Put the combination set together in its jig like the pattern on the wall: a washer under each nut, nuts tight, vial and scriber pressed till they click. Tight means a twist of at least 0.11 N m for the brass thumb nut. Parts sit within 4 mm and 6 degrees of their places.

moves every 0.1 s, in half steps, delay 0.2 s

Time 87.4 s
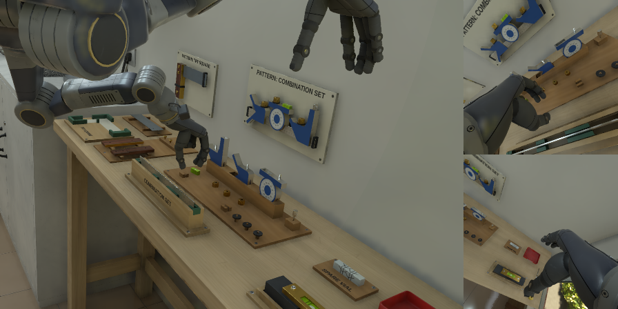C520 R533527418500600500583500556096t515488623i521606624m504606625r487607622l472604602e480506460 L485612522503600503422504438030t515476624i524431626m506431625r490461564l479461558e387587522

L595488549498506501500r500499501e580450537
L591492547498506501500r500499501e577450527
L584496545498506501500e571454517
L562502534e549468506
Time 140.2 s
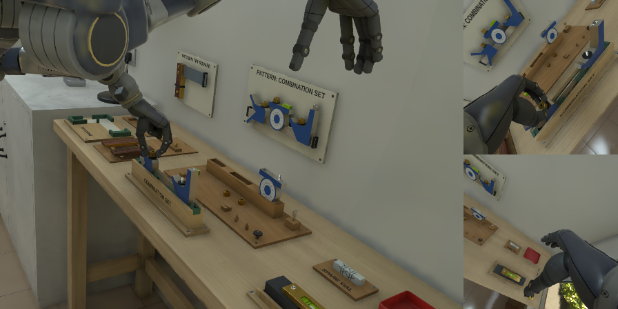C520 R532527418500600500583500556096t515488623i521606624m504606625r487607622l472604602e480506460 L456612530501600499405500468014t516467624i524439625m506438625r490457556l478458551e353568530

L499500498501480502500
hold
hold
hold
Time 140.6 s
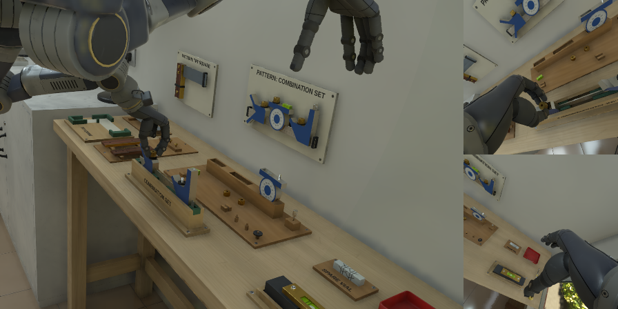C520 R533527418500600500583500556096t515488623i521606624m504606625r487607622l472604602e480506460 L456612530501600500429501430014t516467624i524439625m506438625r490457556l478458551e361581521

hold
L499502498
hold
hold
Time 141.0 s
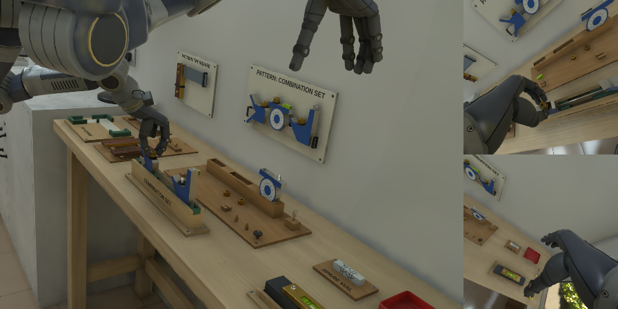C520 R533527418500600500583500556096t515488623i521606624m504606625r487607622l472604602e480506460 L456612530500600500429500430014t516467624i524439625m506438625r490457556l478458551e361581521

Lt499499500r500502505l500502504
Li499499500r500503510l501503509
Lt500494499i499501500m500502500r500502508l501502507
Lt501490497i499503499m500504498r500500501l501500501
L499500498500502500500t501490497i499504499m500504498r500500497
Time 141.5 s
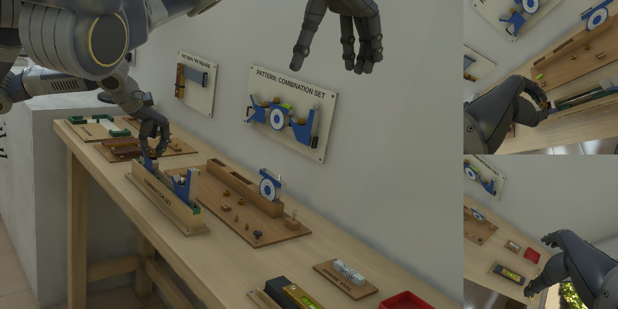C520 R533527418500600500583500556096t515488623i521606624m504606625r487607622l472604602e480506460 L456612530500600500429500430014t515467624i524438625m506438625r490459561l478461555e361581521

L499500498500532500500t500491497i499505499m499505498r500500497
L499500498500574500500r500500497l501499498
L496500498500594500500l501499498
L496500498500594500500m500504499r500500497l500500498
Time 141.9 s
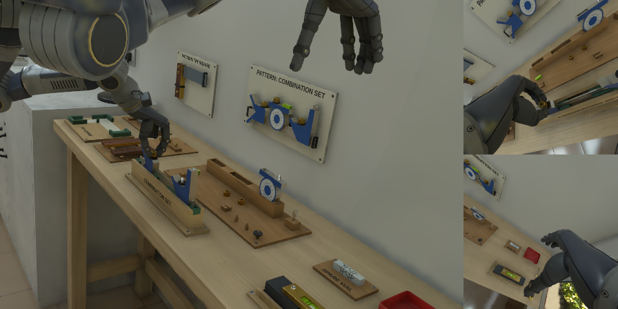C520 R533527418500600500583500556096t515488623i521606624m504606625r487607622l472604602e480506460 L456612530500600500422500437011t516464624i523439625m506439624r490460562l479461556e359578523

L497500500500588500500r500499497l500500498e497392572
L500500500500584500500
L501498502500580500500e527446542
L500498500499582498500r499499498l500499499
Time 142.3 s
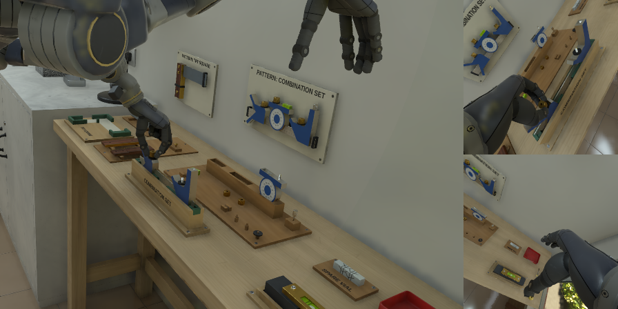C520 R532527418500600500583500556096t515488623i521606624m504606625r487607622l472604602e480506460 L456613530499600500400499500010t516464624i523439625m506439625r490459558l479460553e353556539

L500498500499588498500
L502498499499594498500
L500500497500600500500e586498532
L500500497500604500500t499492497r500499500l500499499
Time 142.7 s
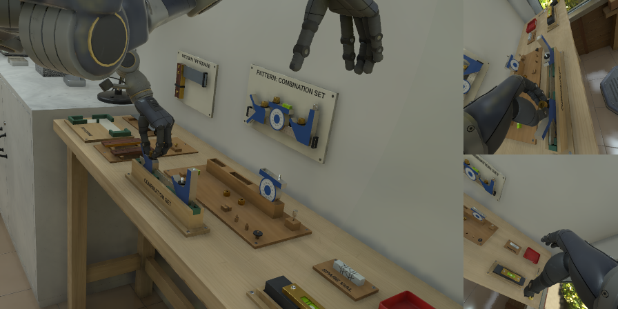C520 R533527418500600500583500556096t515488623i521606624m504606625r487607622l472604602e480506460 L456612531500600500419499558010t516464624i523439625m506439625r490458556l478459552e361549546

L500498497500604500500e605482527
L500498497500604500500
L500498497502604499500e610480510
L500498497502602499500
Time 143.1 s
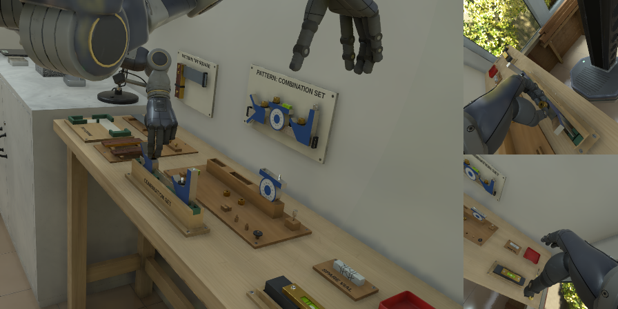C520 R533527418500600500583500556096t515488623i521606624m504606625r487607622l472604602e480506460 L456612531500600500481500598010t515465623i523439625m506439625r490457556l478458551e380548552

L499498496503602500500e598476496
L499498496501604502500e592472492
L500498497501604502500
L500498497500578500500e554482489
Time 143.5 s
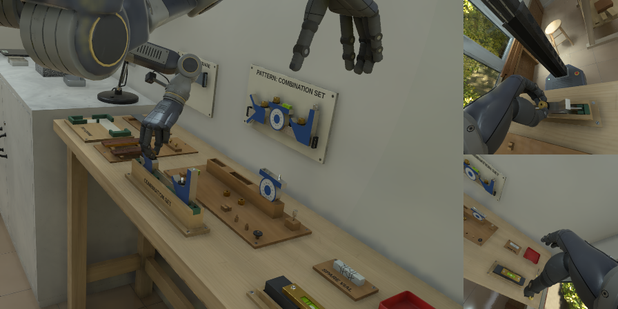C520 R533527418500600500583500556096t515488623i521606624m504606625r487607622l472604602e480505460 L456612531501600500556500583010t515465623i523439625m506439625r490457556l478458551e401543553

L499498496500538500500
hold
hold
hold
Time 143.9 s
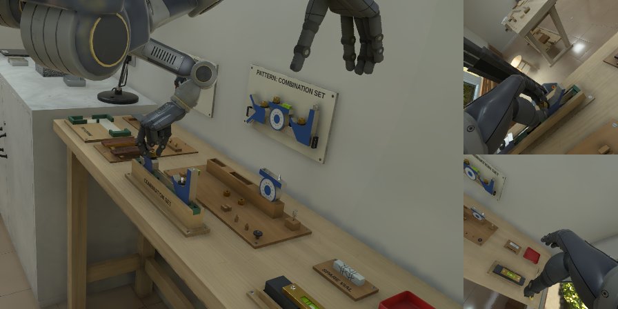C520 R533527418500600500583500556096t515488623i521606624m504606625r487607622l472604602e480505460 L457612531500600500591500541010t515465623i523439625m506439625r490457556l478458551e412539551

L499500498500494500500t500496499i500502499m500502499
L499500498500484500500t501500500i500499500m500501500
L497498500502446499500t500501500i500498500m500498500e470510507
L497498500502408499500t500501500
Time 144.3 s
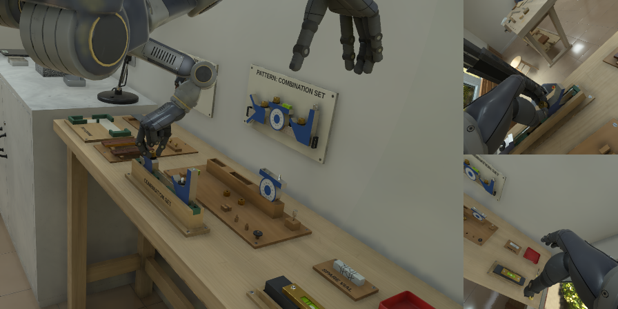C520 R533527418500600500583500556096t515488623i521606624m504606625r487607622l472604602e480505460 L457612531500600500591500542010t515465623i523440625m506439625r490457556l478458551e412539551

L497500500499390498500e420528509
L497500500499386498500
L497498500500384500500e396524500
L496498498500386500500m500501500
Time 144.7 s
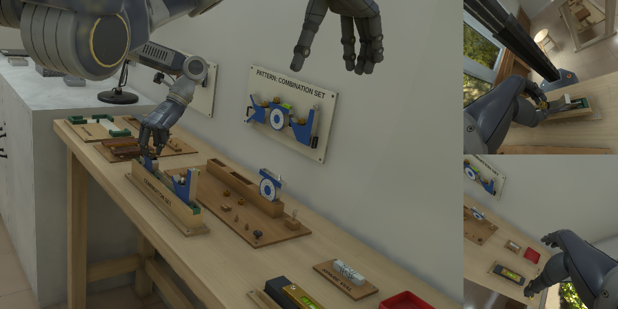C520 R533527418500600500583500556096t515488623i521606624m504606625r487607622l472604602e480505460 L457613531500600500552500585014t515467624i523438625m506438625r490457556l478458551e401543553

L497498497500386500500e387518482
L497498497499386498500
L497498497500390500500e399508469
L499498496500394500500
